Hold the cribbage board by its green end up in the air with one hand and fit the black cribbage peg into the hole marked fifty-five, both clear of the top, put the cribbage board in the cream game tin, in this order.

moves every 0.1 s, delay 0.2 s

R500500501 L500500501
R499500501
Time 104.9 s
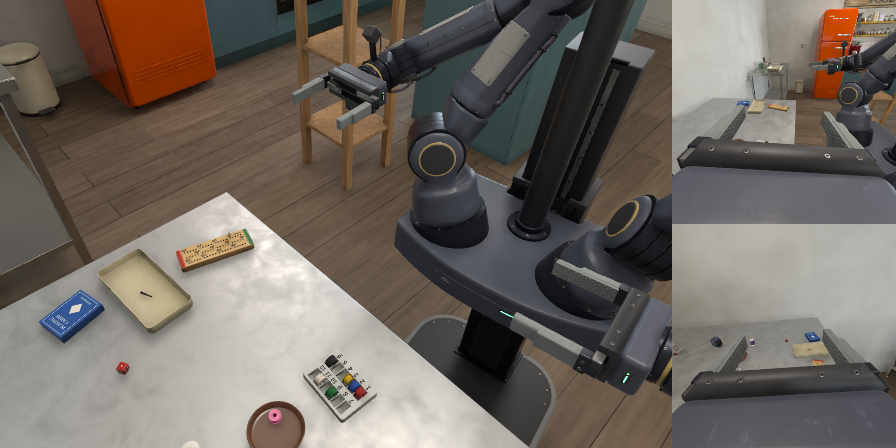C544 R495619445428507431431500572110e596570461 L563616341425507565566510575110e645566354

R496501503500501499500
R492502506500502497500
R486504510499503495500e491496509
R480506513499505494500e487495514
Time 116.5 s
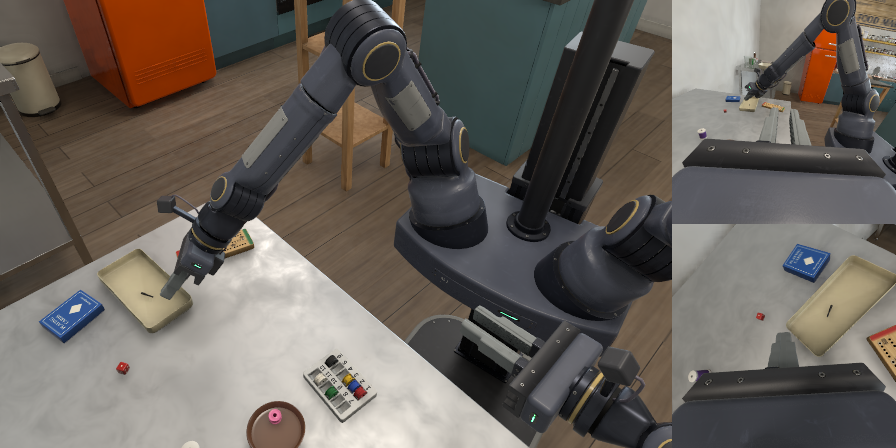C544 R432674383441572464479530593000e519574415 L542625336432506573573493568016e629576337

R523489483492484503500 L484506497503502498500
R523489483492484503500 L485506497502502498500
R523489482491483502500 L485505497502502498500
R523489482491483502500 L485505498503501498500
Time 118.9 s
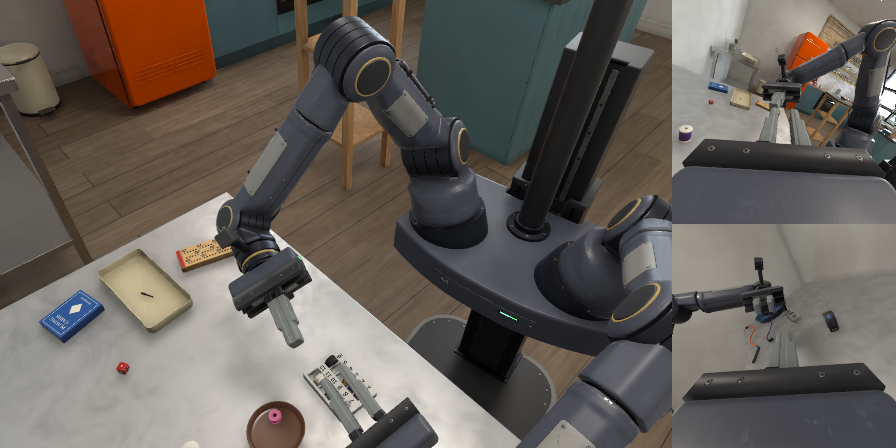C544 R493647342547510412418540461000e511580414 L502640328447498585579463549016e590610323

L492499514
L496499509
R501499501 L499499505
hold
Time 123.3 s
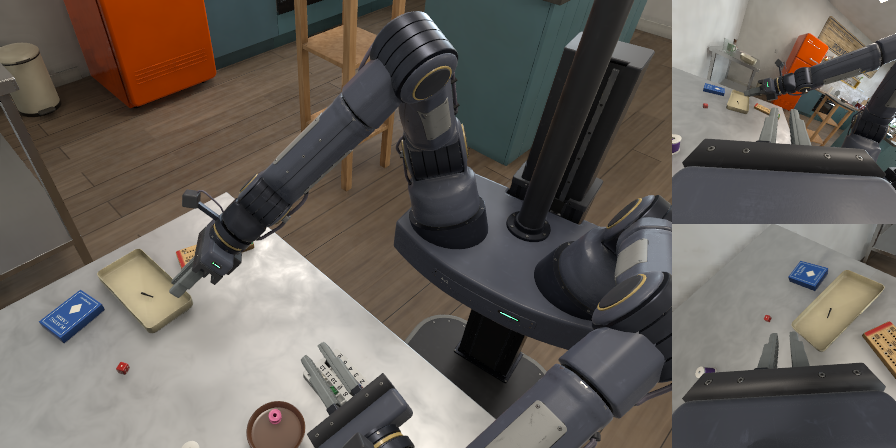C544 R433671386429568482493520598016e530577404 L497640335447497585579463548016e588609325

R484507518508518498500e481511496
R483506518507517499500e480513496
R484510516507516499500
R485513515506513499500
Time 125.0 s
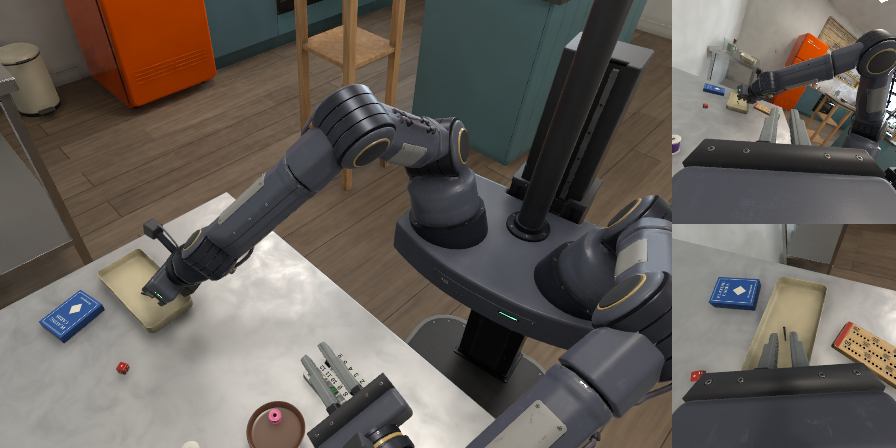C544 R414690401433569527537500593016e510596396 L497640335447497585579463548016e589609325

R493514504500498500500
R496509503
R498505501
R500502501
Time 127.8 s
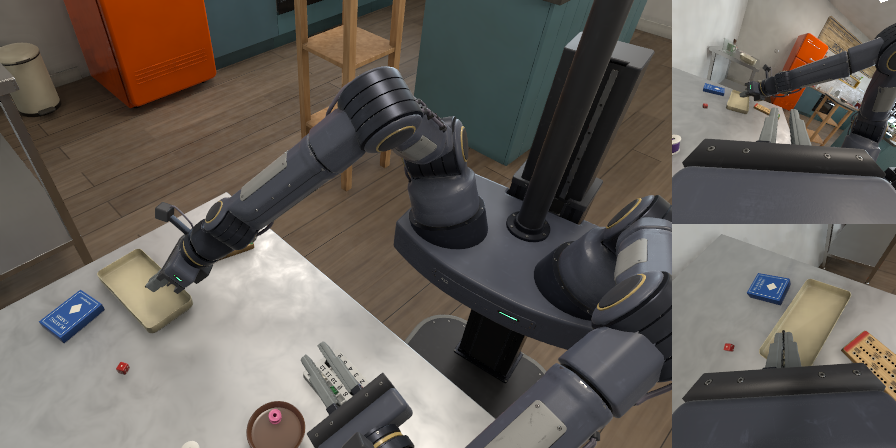C544 R421681394426567493505515599002e524588394 L497640335447497585579463548016e588609325

R522491483491483503500e511500495
R522491483492483503500
R522491483492483503500
R523491483491483502500
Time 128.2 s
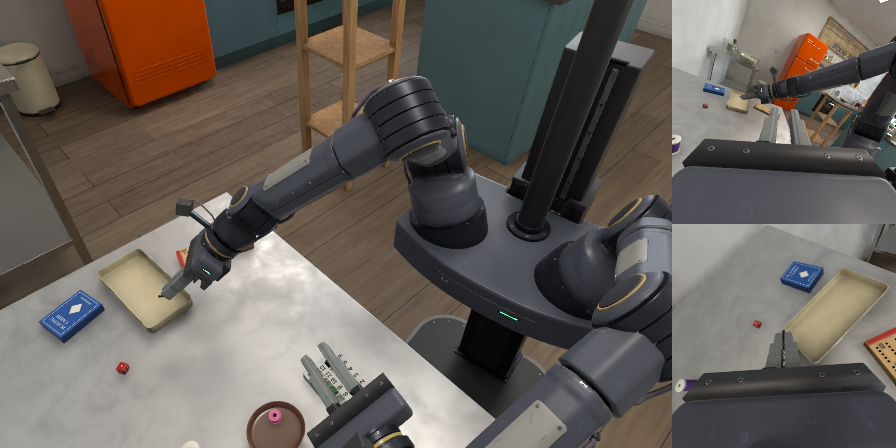C544 R432677385430561464477529593002e529588391 L497640335447497585579463548016e588609325

R523491484491483502500
R523491484491484502500
R524491484491484502500e493498505
R524490484491483503500
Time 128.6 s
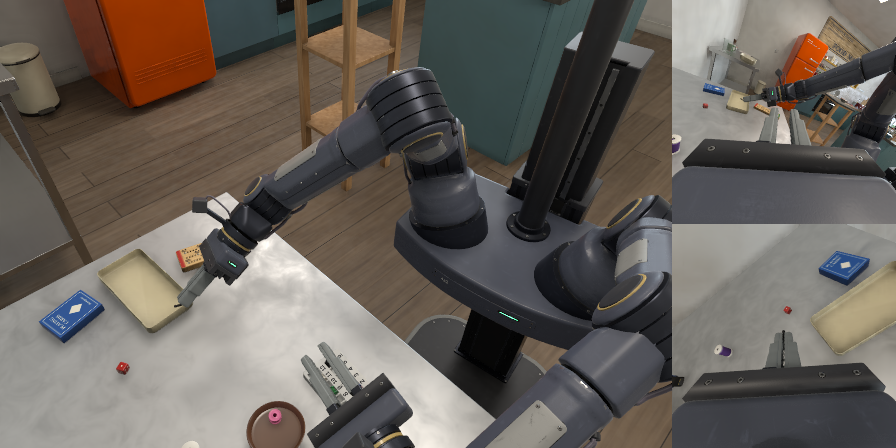C544 R440673379438554443457538582002e528585395 L497640335447497585579463548016e589609325

R524490484492483503500
R524490484492483502500
R525491485491483502500e489502504
R525491486491483503500e488505502
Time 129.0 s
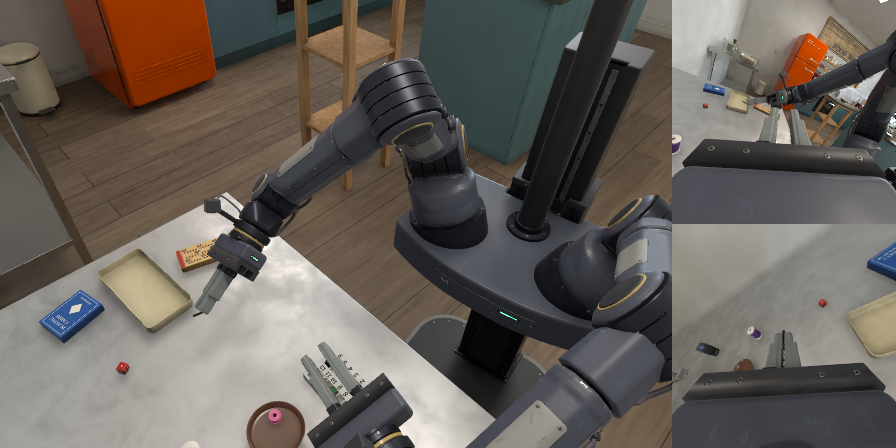C544 R450669372453543423437545564002e524584398 L497640335447497585579463548016e588609325

R525491485491483503500e489504502
R525489485491483502500e489504502
R526490486492483502500e490505500
R525490487492483503500e491506499
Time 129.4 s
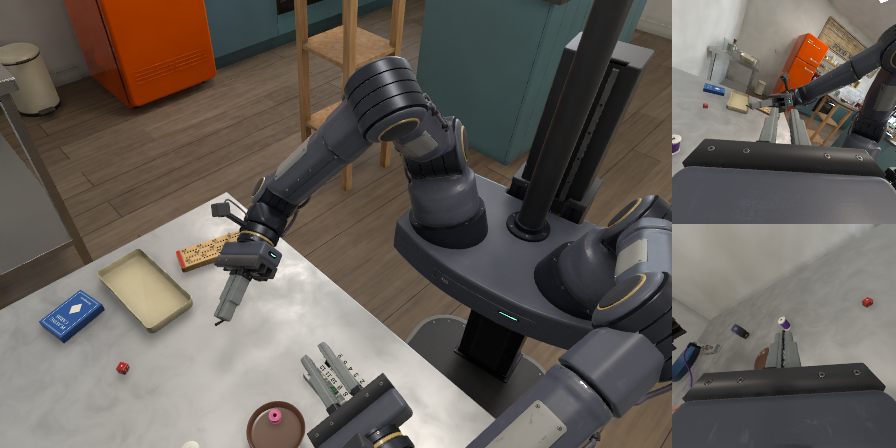C544 R462665364476529407421550536002e520586399 L497640335447497585579463548016e589609325

R525490486491483503500e491507499
R526490487491483502500e492508498
R526490487491483502500e493507498
R526490488492484503500e489502506
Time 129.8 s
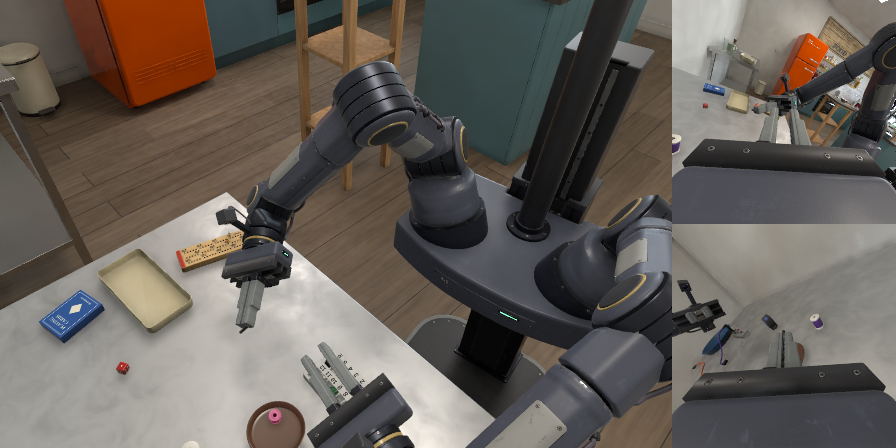C544 R472661359496518402414549512002e517588398 L497640335447497585579463548016e589609325

R526490488492483503500e485498513
R525489489491483502500e483498516
R526490489491483502500e484500515
R526490489492484503500e487501512
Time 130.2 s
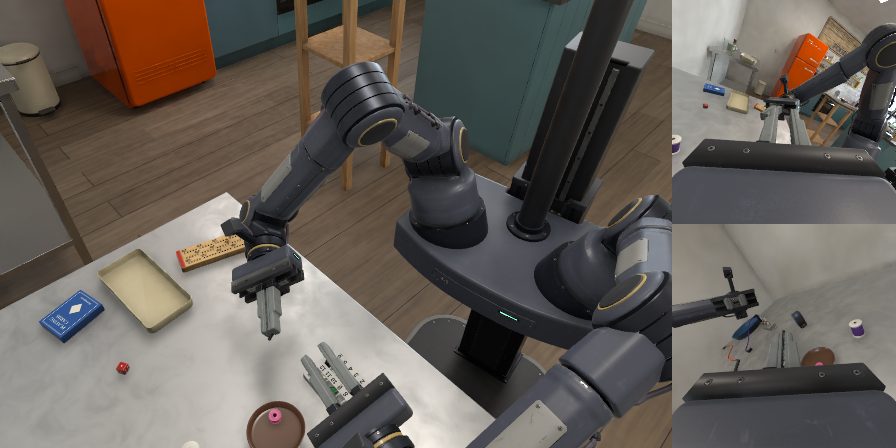C544 R484657353524504403413546481002e511588403 L497640335447497585579463548016e589609325

R524490489492485503500e489502508
R520488488493487502500e492501507
R516486486496490501500e496498507
R511484485498495501500
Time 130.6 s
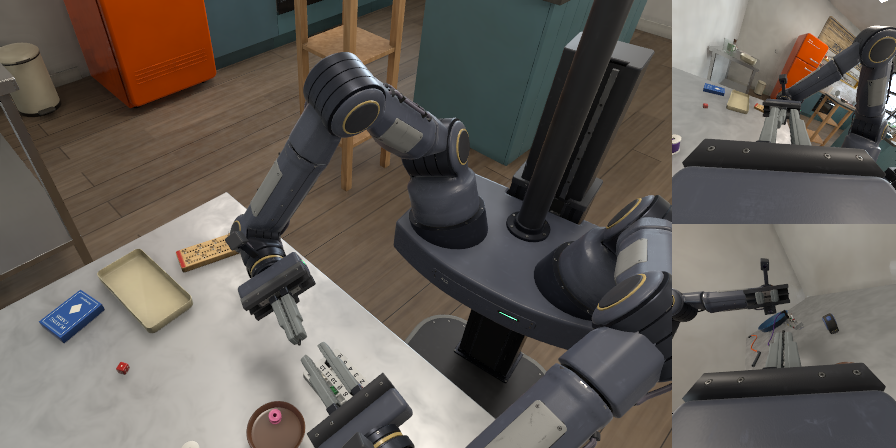C544 R493653348543495410418540459002e506588407 L497640335447497585579463548016e589609325

R506483486499498501500
R503487489
R501491493
R501496497
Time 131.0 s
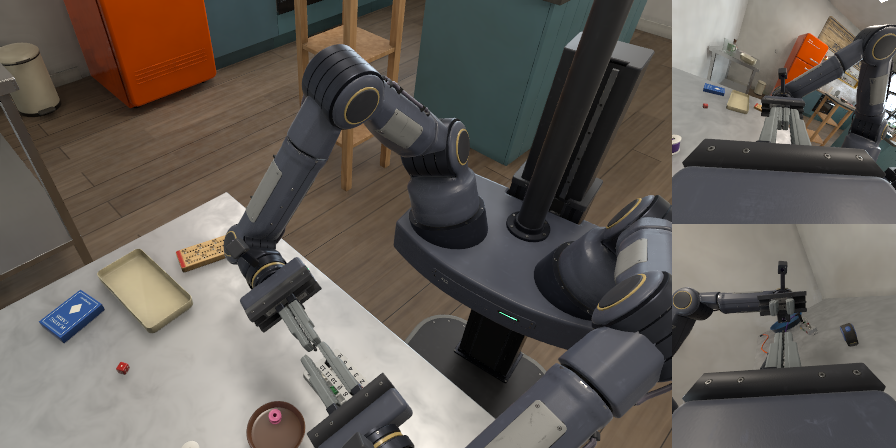C544 R497647342549493413421537452002e508585409 L497640335447497585579463548016e589609325

hold
hold
L501500502
L501502503
L501503505
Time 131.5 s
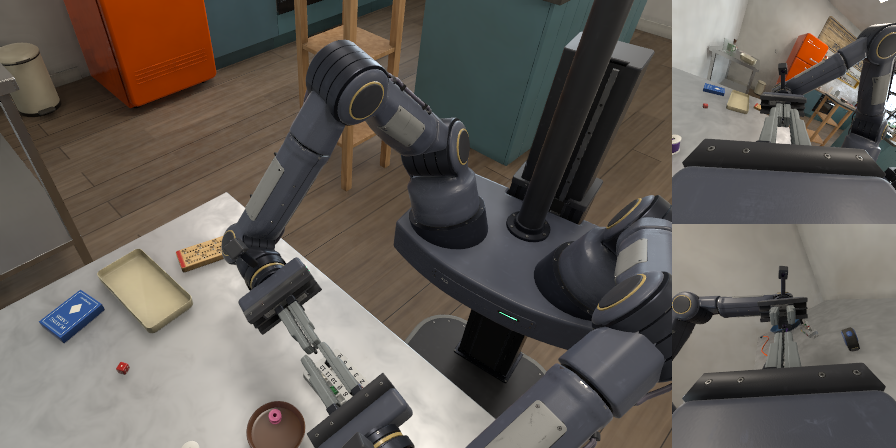C544 R497646340549493413421537452002e509585409 L497640335447497585579463548016e589609325

L501505506
L501506507
L501506507500500499500
L500504505
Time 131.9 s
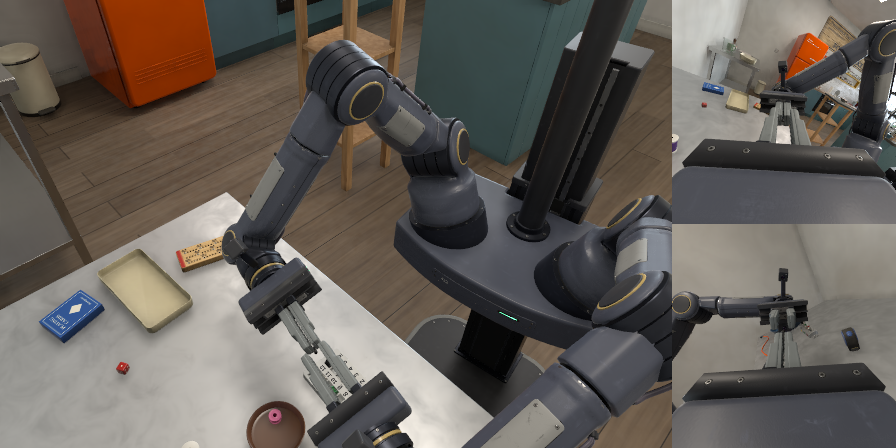C544 R497646340549493413421537452002e509585409 L497642337447497585579463548016e588609325

L501502503
R501499500
hold
L501499501500500500484
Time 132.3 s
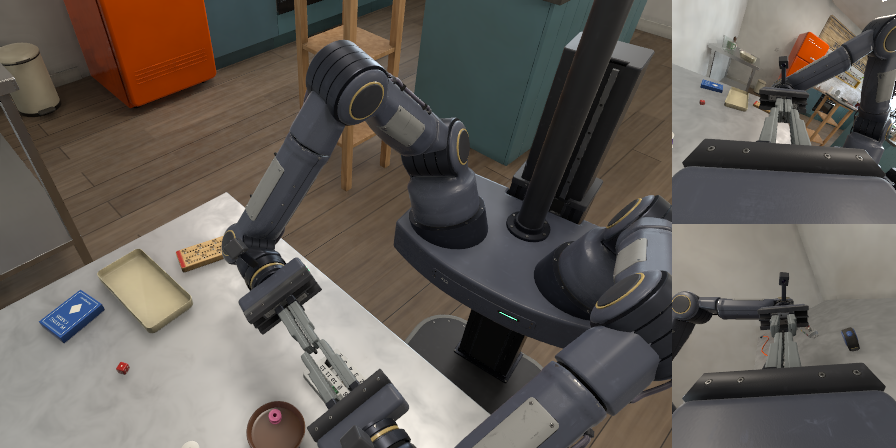C544 R497646340549493413421537452002e509585409 L497644339447498585579462548016e588609326

hold
R501499501
hold
hold
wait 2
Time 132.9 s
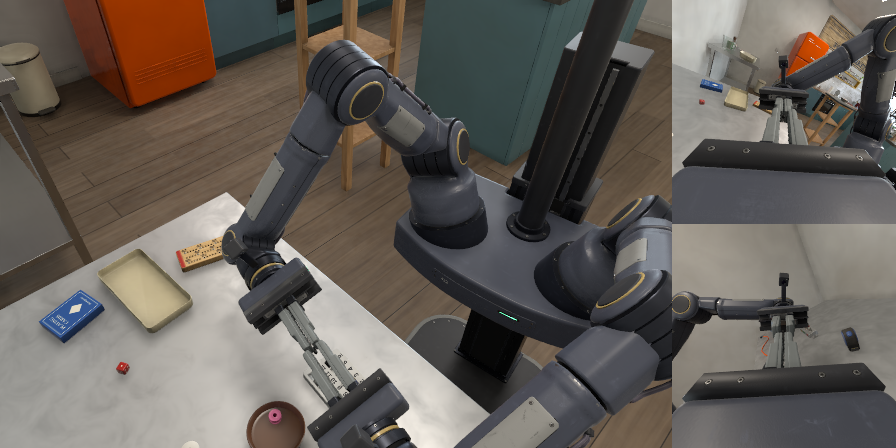C544 R497645340549493413421537452002e509585409 L497644339447498585579462548004e588609326

hold
R501499500500500500514
hold
hold
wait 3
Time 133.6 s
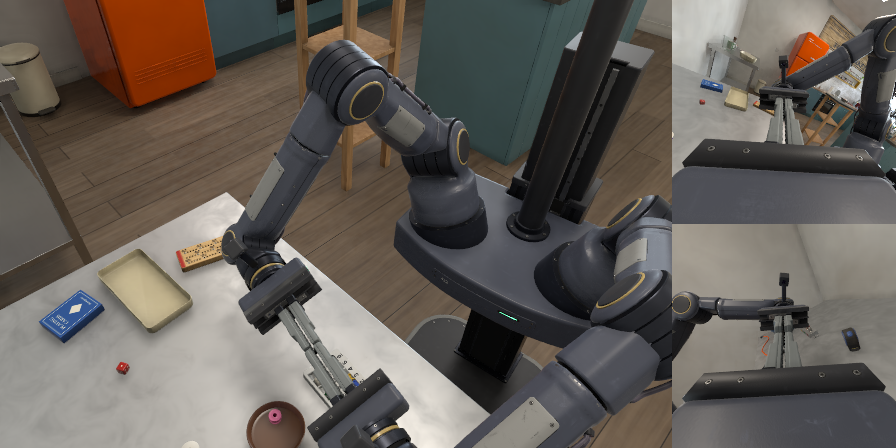C544 R497645340549493413421537452016e509585409 L497644339447498585579462548003e588609326

R500501504
R498503509
R495507517500501500500
R492511526501504500500
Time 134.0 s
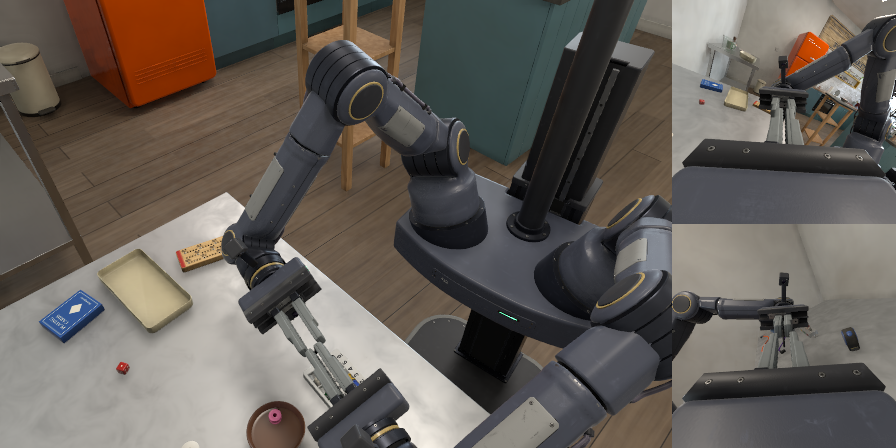C544 R496646342549493413421537452016e508585409 L497644339447498585579462548003e588609326

R489512532503507501540
R488511535505511502540e498493512
R489510536506514503540e502489513
R489509535507516503540e503488515 L501499501
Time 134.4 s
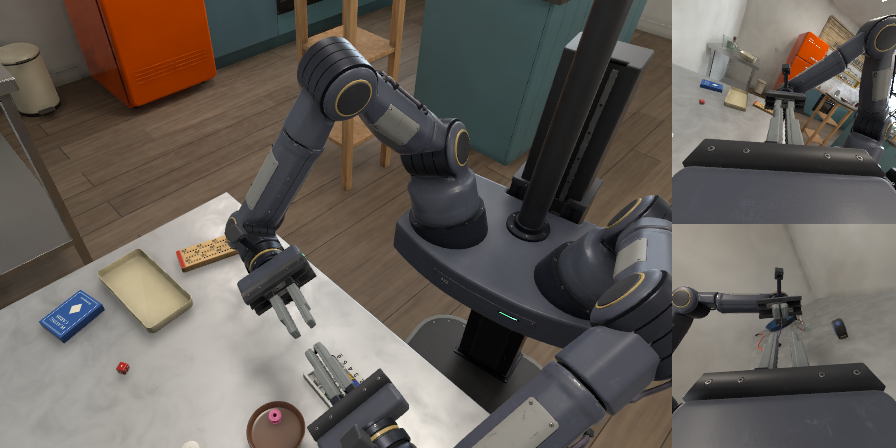C544 R491651355540497408415538462016e505584414 L497644339447498585579462548003e588609326

R488509535507516503540e504488516 L499499503498499500500
R488509536507516503536e504490516 L497498507496499499500
R488509536507517503500e503490516 L495497511494499497500
R488509537507517503500e503490515 L493497515492498496500
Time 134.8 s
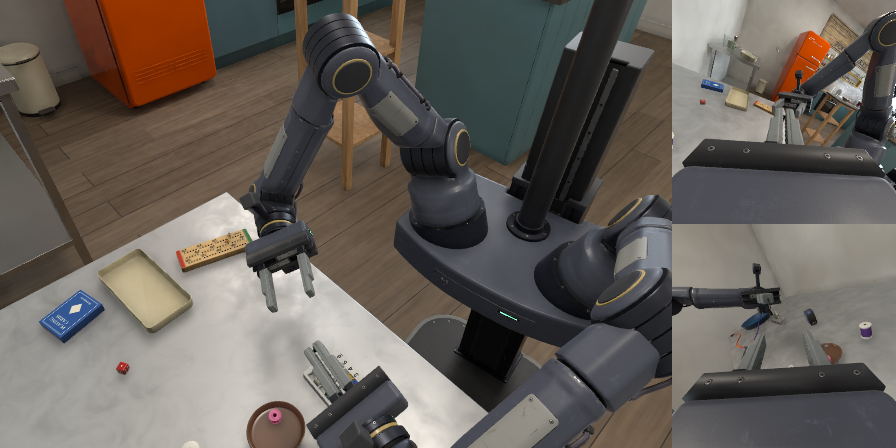C544 R485656372513510401407536492074e507579421 L496643341446502584578463550003e588607327

R488509537507517502500e503492514 L492496517491497496500
R488509537508516502500e503493513 L491496518490497496500
R489508537508516503500 L491496517490498496500
R488508538507517503500 L491496517490498495500
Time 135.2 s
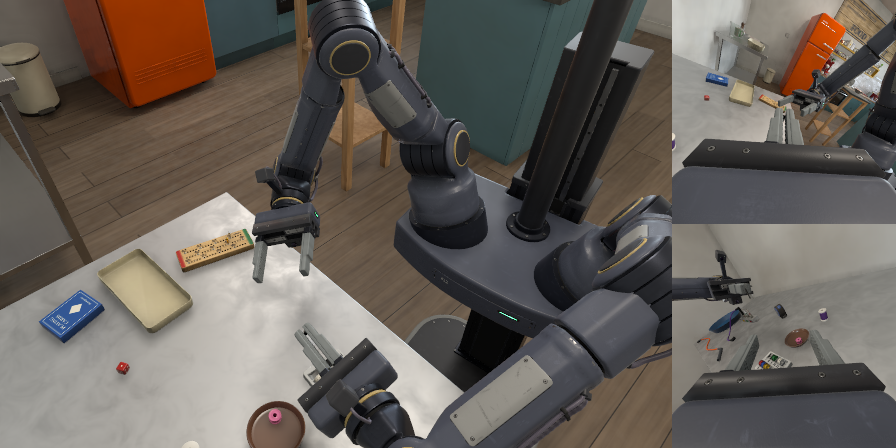C544 R480660386490520402407533516075e508575428 L492642347444514582574465557003e588599332

R488509537507517503500 L492496517491498495500
R488509537507516503500 L492495517490498496500
R488509539507517503500e498499506 L491495517490497496500
R489508539507517503500e498500504 L491495517490497496500
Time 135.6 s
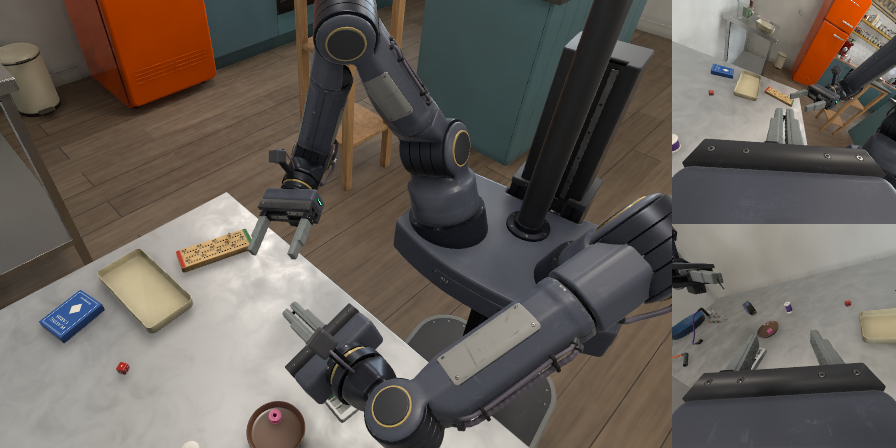C544 R474664403465529411413525542075e508573434 L488641354443530577570468564003e586591340

R490508538507517502500e497501503 L492496517491497496500
R489508539508517502500e495503503 L492495517491498496500
R489508540508517503500e492505502 L492495516490498496500
R489508540507517503500e490507502 L492495516490498496500
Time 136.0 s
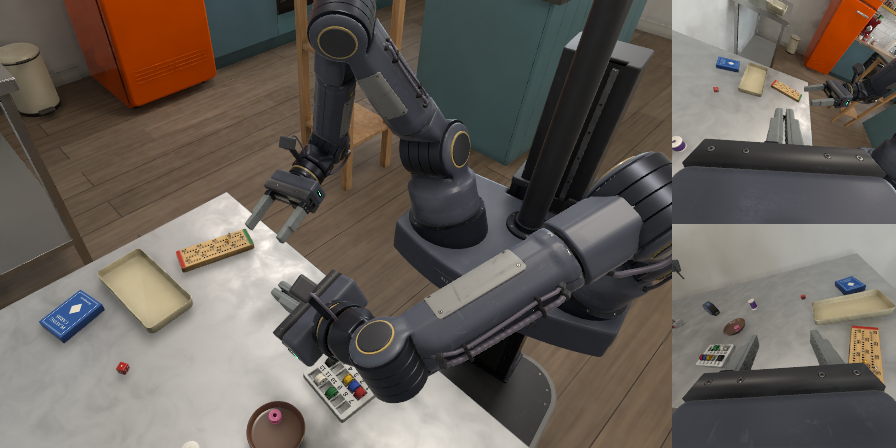C544 R469668420443536426426516566075e506574435 L483639362443544569566474571003e585585348

R490508539507516503500e489509501 L492496516490497495500
R490508538507516503500e488510499 L492495516491497495500
R490512535506515502500e481517496 L492495516491498496500
R490518526505512502500 L493495515491498496500
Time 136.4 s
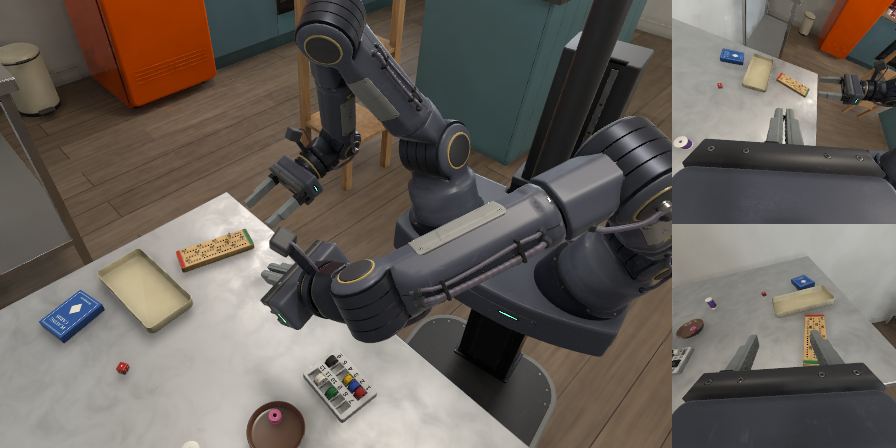C544 R463672439423540450447504585075e501577436 L479637369444559559561481577003e583581358

R491523513503507502500 L494497512492498497500
R491528503 L496497509494499498500
R493526498500501500500 L499498505
R496520498
